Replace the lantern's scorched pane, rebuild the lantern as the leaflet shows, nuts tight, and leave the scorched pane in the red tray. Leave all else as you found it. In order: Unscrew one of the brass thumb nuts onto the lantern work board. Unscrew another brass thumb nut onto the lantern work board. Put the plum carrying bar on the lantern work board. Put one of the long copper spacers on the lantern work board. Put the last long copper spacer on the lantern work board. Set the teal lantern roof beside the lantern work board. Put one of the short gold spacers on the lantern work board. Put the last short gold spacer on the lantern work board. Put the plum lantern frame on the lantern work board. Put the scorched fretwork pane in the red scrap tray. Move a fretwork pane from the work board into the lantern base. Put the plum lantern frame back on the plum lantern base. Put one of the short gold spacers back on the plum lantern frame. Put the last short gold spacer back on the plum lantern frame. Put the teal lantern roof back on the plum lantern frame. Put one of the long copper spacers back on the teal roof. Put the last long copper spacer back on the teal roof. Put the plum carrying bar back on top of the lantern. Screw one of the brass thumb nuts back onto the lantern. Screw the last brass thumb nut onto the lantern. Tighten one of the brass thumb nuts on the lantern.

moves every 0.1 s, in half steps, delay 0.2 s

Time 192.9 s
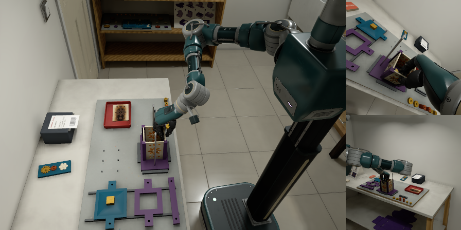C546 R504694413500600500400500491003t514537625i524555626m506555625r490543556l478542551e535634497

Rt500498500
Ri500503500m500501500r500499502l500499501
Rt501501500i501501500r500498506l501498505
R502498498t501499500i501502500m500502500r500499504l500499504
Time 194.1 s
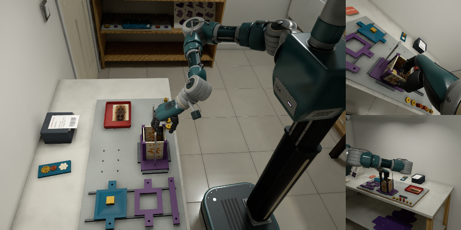C546 R506686410500600500400500491026t515526625i524567626m506567625r490540565l479539559e533631496

R551506407e461532403
R543518399e466538395
R528532397e474538392
R510540399
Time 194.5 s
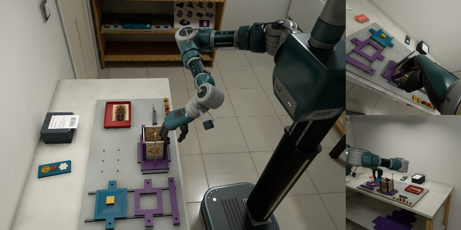C546 R515686393500600500400500491026t515526625i524567625m506567625r490540566l479539560e526636477

R491546402
R475550408500498500500
R462554415
R452558422e503516431
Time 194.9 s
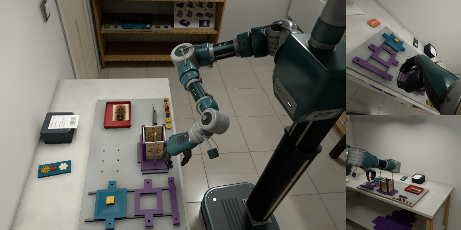C546 R514695374500600501400500491026t515526625i524567625m506567625r490540566l479539560e524643457

R449564433e508516437
R452566444e511518447
R468560463e512522463
R482546480e510518479
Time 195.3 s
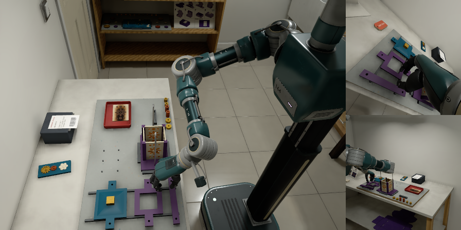C546 R504708360501600501400501490026t515526625i524567625m506567625r490540566l479539560e526646444

R493528495
R498514500
R502506500
hold
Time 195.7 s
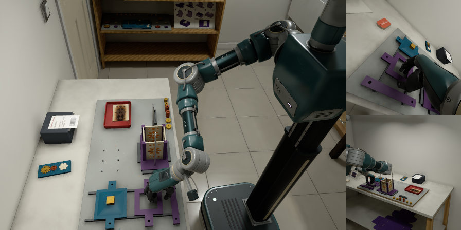C546 R502715357500600500400500490026t515526625i524567625m506567625r490540566l479539560e527649441

hold
hold
R500512498500502500500
R500524498t500504500i500498500m500497500
R502522498500502500500t500507500i500496500m500495500
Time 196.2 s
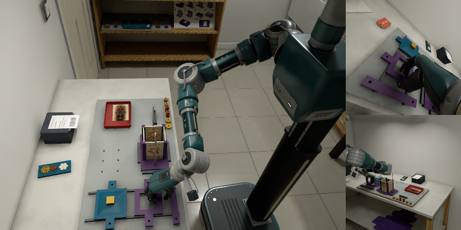C546 R502716357500600500400500491026t515526625i524567625m506567625r490540566l479539560e527650441

R502510498m500495500
Rt500505500i500496501m500495500
Rt500501500i500496501
Rt500504499i500499500m500498499
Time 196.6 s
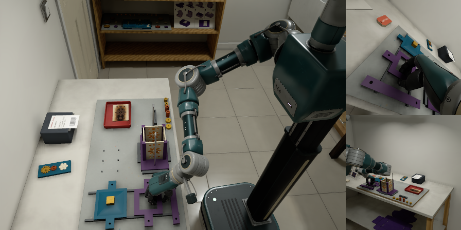C546 R502719357500600500400500492016t515532625i524563625m506562626r490540566l479539560e529651440

Rt501511496i499497498m500495497r500500498l500501498
Rt502517494i499495497m499493496r500500497l501500497
R502500500t501515495l501500497
Rt501517495i499493498m499491497r500500497l501501497
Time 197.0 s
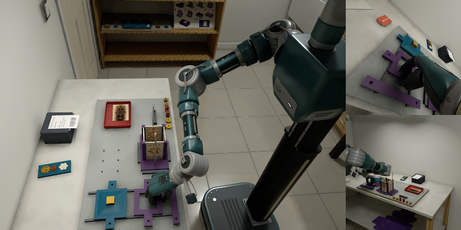C546 R502719357500600500400500492013t515534624i524562625m506562625r490540564l479539558e528651440

R502496500t501517494i499492497r500500497l501500497
R502490500l500500498
R502470500m500491496r500500497l500500498
R502442500l500500498e485472508
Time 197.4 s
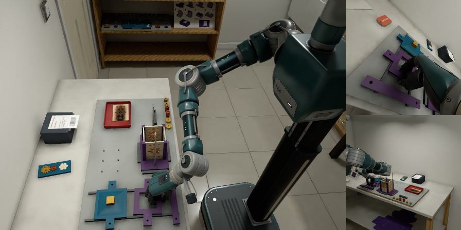C546 R502718357500600500400500492013t515534624i524562625m506562625r490540560l479539555e528651440

R500414504e477458514
R497394510r500501498l500501498e474450519
R496384518500500500500e474448527
R493382527e475444533
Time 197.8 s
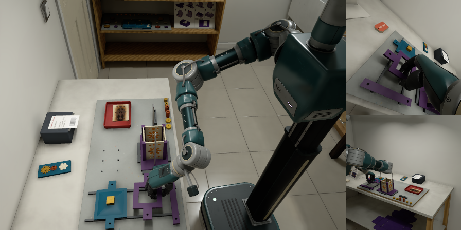C546 R501703358500600500400500492013t515534624i524562625m506562625r490540558l479540552e524644443

R491388537r499501499l500501499e478444540
R488392547
R488398559
R489408571i499493498m500490496r500502499
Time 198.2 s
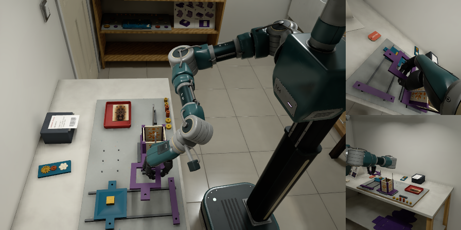C546 R499680365500600499400500492013t515534624i524562625m506562625r490541556l478541551e520633451

R492422585500498500500
R497434595e509460598
R506452604
R516470609502500500500
